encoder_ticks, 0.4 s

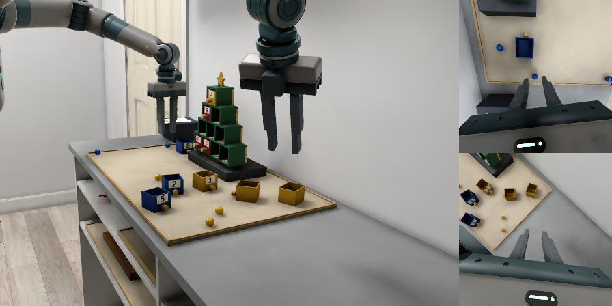R joints -28 138 -8 113 -32 20 -39, 562 -438 207, 31 22 -93, 58 -82 0, 34. L joints 96 45 -116 92 -86 69 -35, 642 322 73, 0 0 -100, -98 -17 0, 34. Torso joints 698. Base. Camera 85 -1043 395, 49 83 -26, 86 -50 3
1724,3620,1957,3337,1686,2277,1604,34,3145,2560,729,3094,1069,2828,1652,34,698,0,0,2048

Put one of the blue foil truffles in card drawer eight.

1723,3620,1957,3337,1686,2277,1604,34,3107,2547,726,3066,1052,2799,1639,34,698,0,0,2048
